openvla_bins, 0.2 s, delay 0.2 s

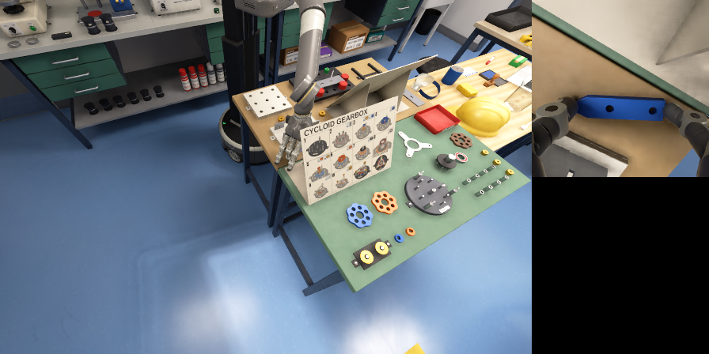R 138 -123 968, 3 58 81, -59 67 -46, 95, tips 0 -60 176, 30 110 169, 0 59 178, -30 113 167. Base. Camera 1588, 4 -54 -84

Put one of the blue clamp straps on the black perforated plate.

129 127 128 127 126 125 135 128 128 128 128 128 128 128 128 128 128 128 128 128 128 128
